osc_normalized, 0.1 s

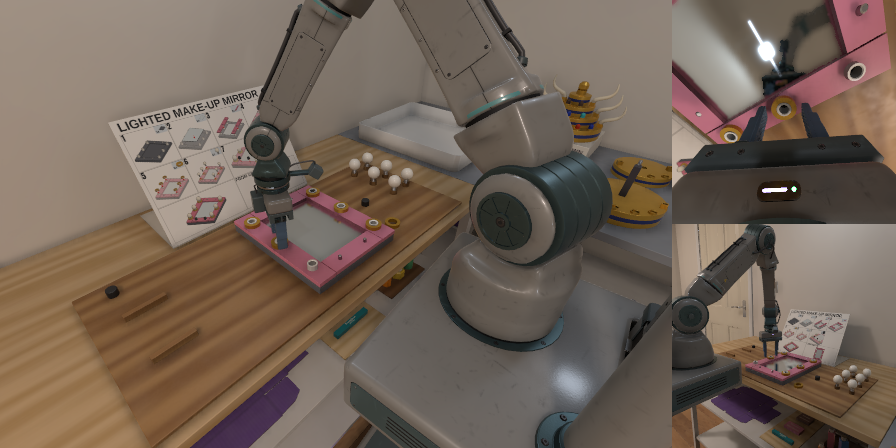R 500 25 63, 0 0 -100, -87 50 0, 50. Base. Camera 19 410 534, 52 -62 -59, -77 -64 0

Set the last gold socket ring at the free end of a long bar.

[-0.006, -0.011, 0.010, 0.000, 0.000, 0.000, 0.10, 0.000, 0.000, 0.000]
